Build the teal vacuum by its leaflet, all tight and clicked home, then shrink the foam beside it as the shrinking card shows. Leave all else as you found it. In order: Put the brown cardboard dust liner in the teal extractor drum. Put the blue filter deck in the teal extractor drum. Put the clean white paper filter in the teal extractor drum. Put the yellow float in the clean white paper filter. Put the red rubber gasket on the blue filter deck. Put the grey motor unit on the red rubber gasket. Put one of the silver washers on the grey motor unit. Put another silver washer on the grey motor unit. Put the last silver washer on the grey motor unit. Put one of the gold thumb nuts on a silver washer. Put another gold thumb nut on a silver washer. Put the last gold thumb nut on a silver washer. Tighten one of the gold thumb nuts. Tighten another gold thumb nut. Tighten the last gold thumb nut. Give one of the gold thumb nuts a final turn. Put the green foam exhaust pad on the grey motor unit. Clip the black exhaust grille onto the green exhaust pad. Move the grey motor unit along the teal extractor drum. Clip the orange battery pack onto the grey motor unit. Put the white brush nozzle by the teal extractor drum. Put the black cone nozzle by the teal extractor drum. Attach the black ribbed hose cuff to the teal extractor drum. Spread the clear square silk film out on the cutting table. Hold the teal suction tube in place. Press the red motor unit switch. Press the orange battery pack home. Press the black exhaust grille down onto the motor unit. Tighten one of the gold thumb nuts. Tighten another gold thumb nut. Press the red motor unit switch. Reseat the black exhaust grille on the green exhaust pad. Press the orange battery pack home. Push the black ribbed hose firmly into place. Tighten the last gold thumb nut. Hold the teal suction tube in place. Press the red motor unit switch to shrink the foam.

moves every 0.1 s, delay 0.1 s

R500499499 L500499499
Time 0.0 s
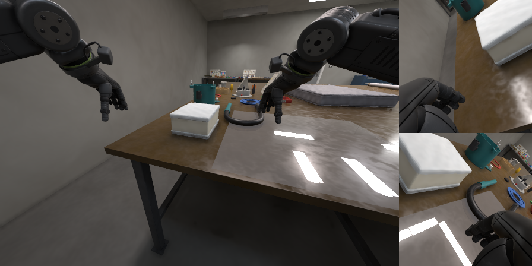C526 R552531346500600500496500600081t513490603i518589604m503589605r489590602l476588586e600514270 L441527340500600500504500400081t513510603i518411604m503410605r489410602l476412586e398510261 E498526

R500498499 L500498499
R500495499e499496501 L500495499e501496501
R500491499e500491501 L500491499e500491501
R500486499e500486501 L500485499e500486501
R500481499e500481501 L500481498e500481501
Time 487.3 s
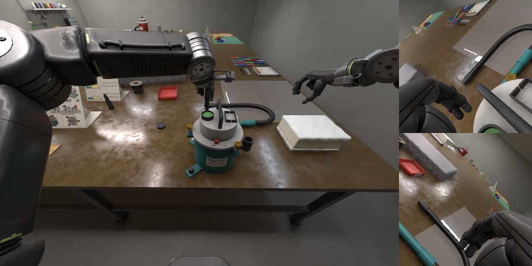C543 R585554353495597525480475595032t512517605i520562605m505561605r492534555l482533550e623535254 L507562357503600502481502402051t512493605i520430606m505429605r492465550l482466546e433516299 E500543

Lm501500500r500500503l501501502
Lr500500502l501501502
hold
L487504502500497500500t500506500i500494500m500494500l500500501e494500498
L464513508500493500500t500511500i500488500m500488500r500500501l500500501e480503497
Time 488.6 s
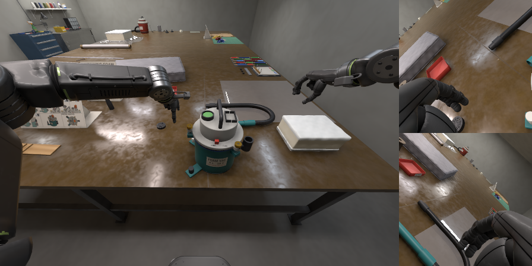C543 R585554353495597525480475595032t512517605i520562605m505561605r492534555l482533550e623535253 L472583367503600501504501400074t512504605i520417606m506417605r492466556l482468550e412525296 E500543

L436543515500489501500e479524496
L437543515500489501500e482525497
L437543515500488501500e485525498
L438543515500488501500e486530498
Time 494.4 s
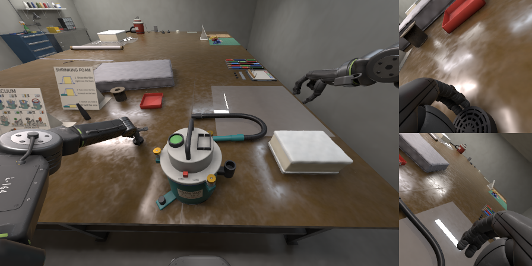C543 R585554353495597525480475595032t512517605i520562605m505561605r492534555l482533550e624535253 L411638384500600500542500409060t512498605i520425606m506426605r492466556l482468550e404560296 E500543

Lt500497500i500504500m500505500
Lt500497500i500504500m500505500
Lt500501500i500504500m499500500
Li500504500m500499500
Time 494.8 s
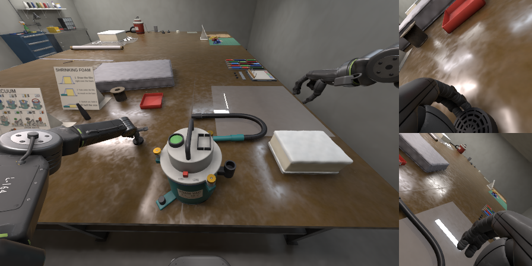C543 R585554353495597525480475595032t512517605i520562605m505561605r492534555l482533550e624535253 L411638384500600500542500409054t513496605i520429606m506430605r492466556l482468550e404560296 E500543

Li500504500
Lt501492500m500504499
Lt502475498i499509499m500512498r500500498l500499499
Lt503460492i498517497m499519495l500500498
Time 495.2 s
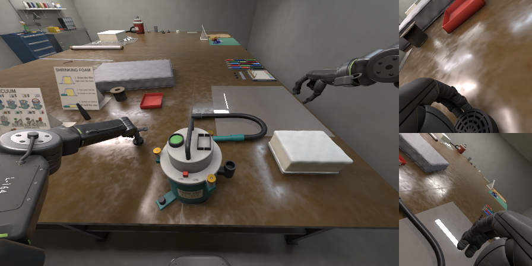C543 R585554353495597525480475595032t512517605i520562605m505561605r492534555l482533550e624535253 L411638384500600500542500409053t513496605i520431606m505430605r492466556l482468550e404560296 E500543

Lt503458489i498520496m499520494r500500497l501500498
L500497498t503457488i498522495m499521494l501500498
L500487498i499523495m500522494r500500498l501500498
L502475496500501500500r500500498l500500498
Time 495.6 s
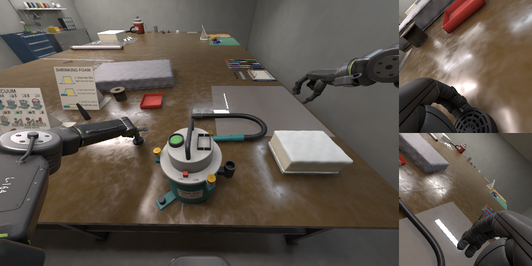C543 R585554353495597525480475595032t512517605i520562605m505561605r492534555l482533550e624535253 L411638384500600500542500409050t513493605i520432606m504431605r492466553l483467548e404560296 E500543

Re499498502 L514461486500504499500r500500498l500500498e485473490
L528453474500507499500e480466485
L538448465500510500500i497522495r500500498l500500498
L543447461500511500500
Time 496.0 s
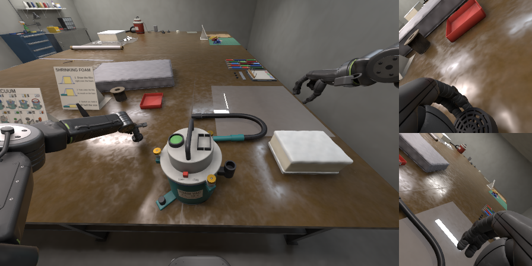C543 R585554353495597525480475595032t512517605i520562605m505561605r492534555l482533550e624535253 L415627380500600500539500408049t513494605i521432605m505431605r492466551l483467545e399553293 E500543

L544446460499511500500
L544446460499511499500r499499498l500499499
L544446460499511499500e492472485
L544447460499511500500
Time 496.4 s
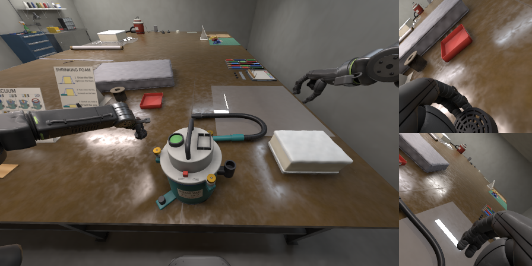C543 R585554353495597525480475595032t512517605i520562605m505561605r492534555l482533550e624535253 L429609368500600501527501404049t513494605i521432605m505431605r492466549l482467544e392542286 E500543

L544447460499511500500
L544447460498511500500
L544446460498512500500
L544446460499512500500e507472495
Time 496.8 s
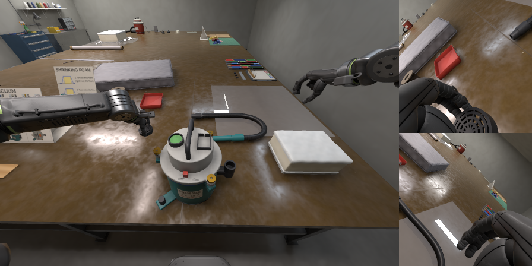C543 R585554353495597525480475595032t512517605i520562605m505561605r492534555l482533550e623535254 L444591355500600501514501401049t513494605i521432605m505431605r491466548l482466543e390534282 E500543

L544447460499512499500e510470495
L544447460499511499500e514462493
L545448459499511500500e519456491
L546450458499512500500t501458487r500499499l500499500e523453489
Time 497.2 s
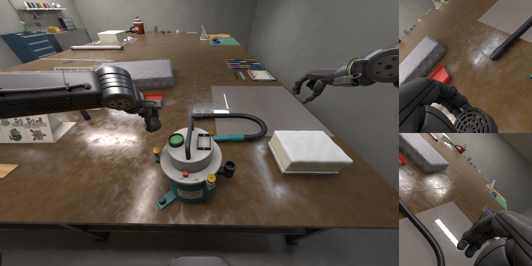C543 R585554353495597525480475595032t512517605i520562605m505561605r492534555l482533550e624535254 L459573341500600501501501400049t513494605i521432605m505432605r491466548l482466543e393524279 E500543

L549458455499513500500e525459491
L548470456499513500500e524469496
L535500467499509500500e518485504
L520527481e511500511
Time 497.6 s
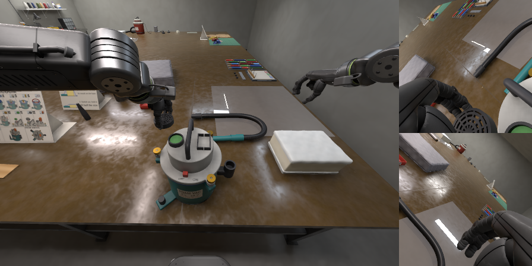C543 R585554353495597525480475595032t512517605i520562605m505561605r492534555l482533550e623535254 L475558327500600501486501401049t511494604i521432605m505431605r491465547l482465543e401509276 E500543

L507531492499502499500e505506511
L502519497t505458488r500499500
hold
L499501497
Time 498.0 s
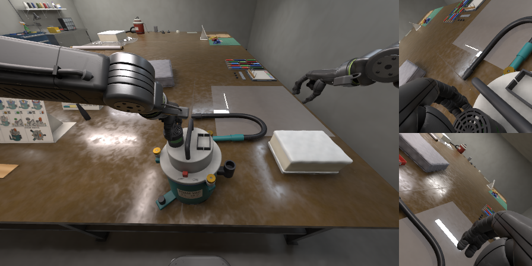C543 R585554353495597525480475595032t512517605i520562605m505561605r492534555l482533550e623535254 L481566323500600500482500402049t511494604i521432605m505431605r491465547l482465543e404509279 E500543

hold
hold
L500503501
L500507502501500500500
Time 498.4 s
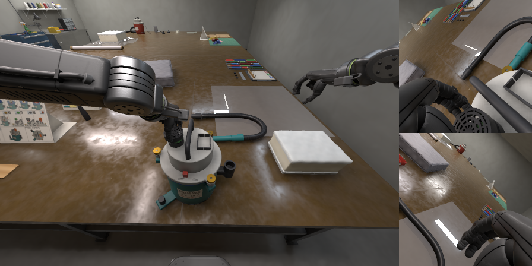C543 R585554353495597525480475595032t512517605i520562605m505561605r492534555l482533550e623535254 L481566322500600500482500402049t512494605i521432605m505431605r491464547l482465543e403510279 E500543

L501509502502500501500
L501509501
L500508500
L500507499
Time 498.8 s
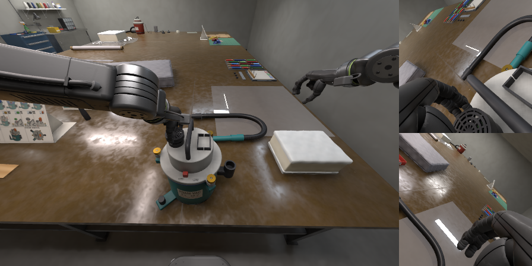C543 R585554353495597525480475595032t512517605i520562605m505561605r492534555l482533550e623535254 L481569323499600502482502402049t512494605i521432605m505431605r491464547l482465543e404510281 E500543

L499506499
L499505499
L499504499
hold
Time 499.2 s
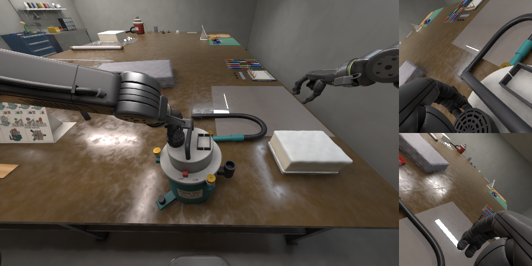C543 R585554353495597525480475595032t512517605i520562605m505561605r492534555l482533550e623535254 L481571324499600502482502402049t512494605i521432605m505431605r491464547l482465543e405511282 E500543

hold
hold
L499502498
L499504498t505458488i497522495
L499506499
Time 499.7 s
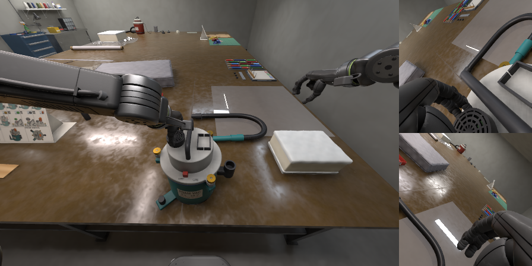C543 R585554353495597525480475595032t512517605i520562605m505561605r492534555l482533550e623535254 L481572324499600502482502402049t512494605i521432605m505431605r491464547l482465543e405511282 E500543

L499507499499500500500
L499507499
L499508498
L499508498
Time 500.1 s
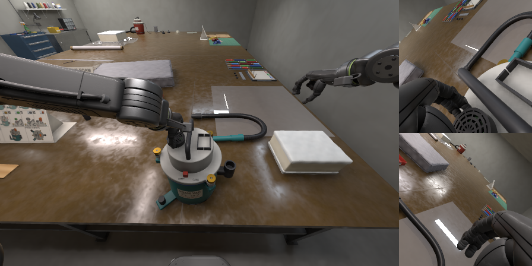C543 R585554353495597525480475595032t512517605i520562605m505561605r492534555l482533550e623535254 L481574324499600501482501402049t513494605i520432605m504432605r491464547l482465543e405512283 E500543

hold
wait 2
L499504499
L499501499
L499497498500500501500
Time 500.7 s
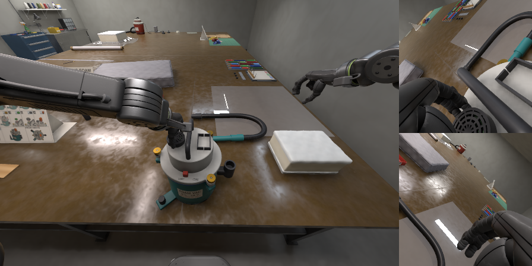C543 R585554353495597525480475595032t512517605i520562605m505561605r492534555l482533550e623535254 L481574324499600501482501402049t512494605i520432605m504432605r491464547l482465543e405512283 E500543

L499495498
L499495498
hold
hold
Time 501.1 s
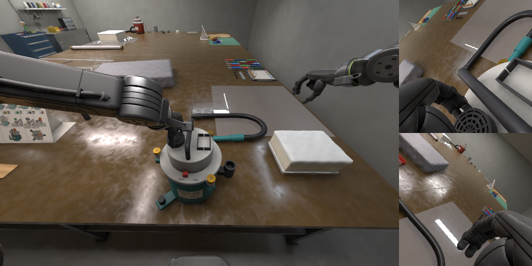C543 R585554353495597525480475595032t512517605i520562605m505561605r492534555l482533550e623535253 L481573323498600501482501402049t513494605i520432605m504432605r491464547l482465543e405512282 E500543

hold
hold
hold
L500497499t502457487i498521495m500521493
L499495499
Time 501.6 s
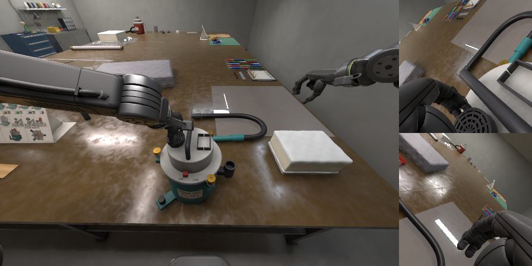C543 R585554353495597525480475595032t512517605i520562605m505561605r492534555l482533550e623535253 L481572323498600501482501402049t514494605i520432605m504432605r491464547l482465543e405511282 E500543

L499495499
hold
hold
hold
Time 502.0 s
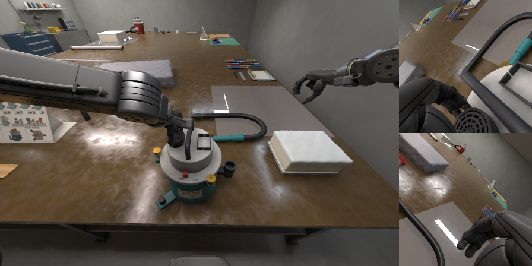C543 R585554353495597525480475595032t512517605i520562605m505561605r492534555l482533550e623535254 L481571323498600501482501402049t513494605i520432605m504432605r491464547l482465543e405511282 E500543

L499502499
L499505498e502499501
L499507498
L499507499
L499508499
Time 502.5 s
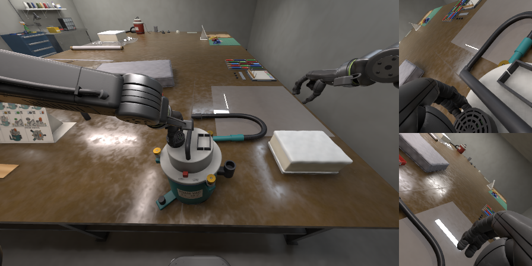C543 R585554353495597525480475595032t512517605i520562605m505561605r492534555l482533550e623535254 L481573323498600501482501402049t513494605i520432605m504432605r491464547l482465543e405511282 E500543

L499508499
L499509498
L499510498
L499510499
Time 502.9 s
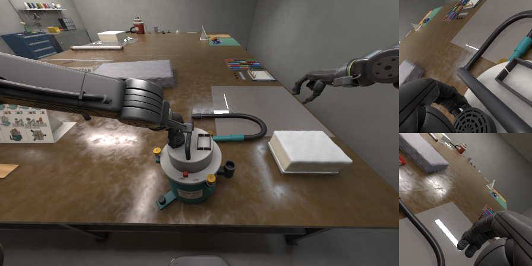C543 R585554353495597525480475595032t512517605i520562605m505561605r492534555l482533550e623535254 L481574324498600502482501402049t512494604i520432605m504431605r491464547l482465543e406512283 E500543

L499510499
hold
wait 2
L498505499
L498501499
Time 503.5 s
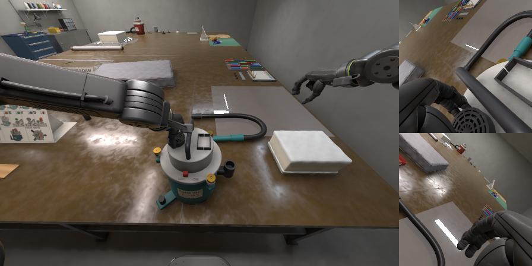C543 R585554353495597525480475595032t512517605i520562605m505561605r492534555l482533550e623535254 L482574324498600502482501402049t512494604i520432605m504431604r491464547l482465543e406512284 E500543

L498497499
L499494499
L499494498
hold
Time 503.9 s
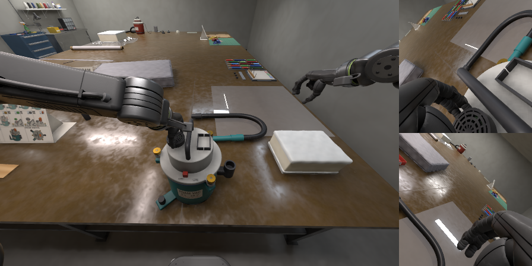C543 R585554353495597525480475595032t512517605i520562605m505561605r492534555l482533550e623535254 L481573323498600501482501402049t512494604i520433605m504432605r491464547l482465543e405511283 E500543

L499495498
hold
hold
hold
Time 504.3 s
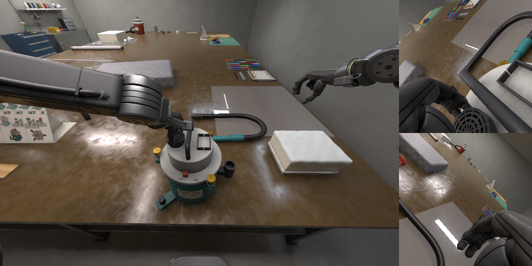C543 R585554353495597525480475595032t512517605i520562605m505561605r492534555l482533550e623535254 L481572323498600501482501402049t512494604i520433605m504431605r491464547l482465543e405511282 E500543

hold
L499497499
L499495499
L499495499
hold
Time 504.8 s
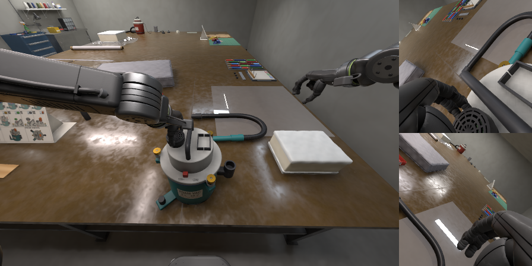C543 R585554353495597525480475595032t512517605i520562605m505561605r492534555l482533550e623535254 L481571323498600501482501402049t512494604i520433605m504431605r491464547l482465543e405511282 E500543

hold
hold
L499496499
L499492498
L499489498
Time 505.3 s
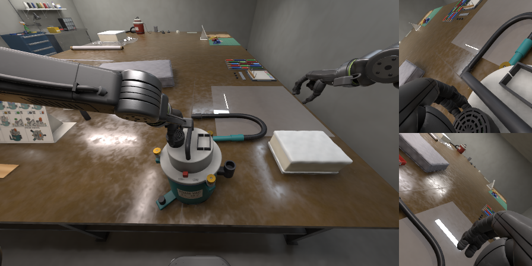C543 R585554353495597525480475595032t512517605i520562605m505561605r492534555l482533550e623535254 L481571323498600501482501402049t512494604i520433605m504431605r491464547l482465543e405511282 E500543

L499488499
L499491499
hold
hold
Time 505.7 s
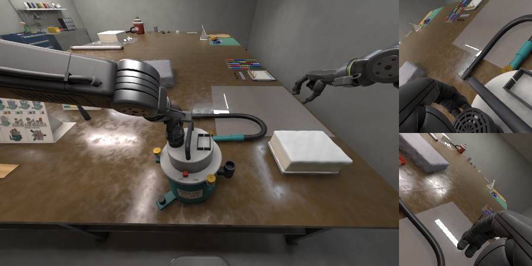C543 R585554353495597525480475595032t512517605i520562605m505561605r492534555l482533550e623535254 L481567323498600501482501402049t512494604i520433605m504431605r491464547l482465543e405510281 E500543

hold
L499503499e501500500
L499507499500500499500e500501501
L499509499
L499508499500500498500
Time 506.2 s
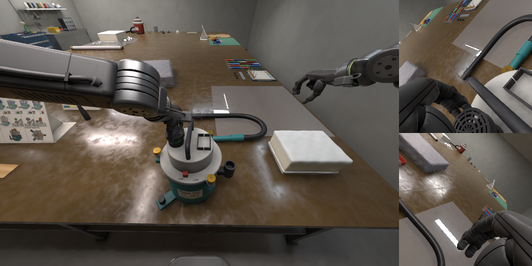C543 R585554353495597525480475595032t512517605i520562605m505561605r492534555l482533550e623535254 L481568323498600501482501402049t512494604i520433605m504431605r491464547l482465543e405509281 E500543

L499507499
L499506499
L499505499
L499505499
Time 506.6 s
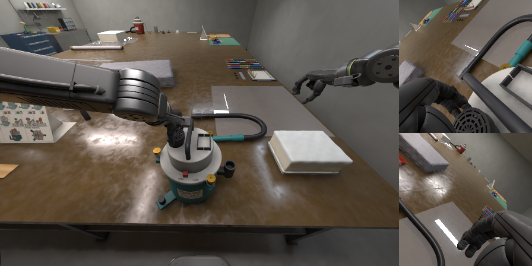C543 R585554353495597525480475595032t512517605i520562605m505561605r492534555l482533550e623535254 L482571324500600501482501402049t512494604i520433605m504431605r491464547l482465543e405511281 E500543

hold
hold
hold
hold
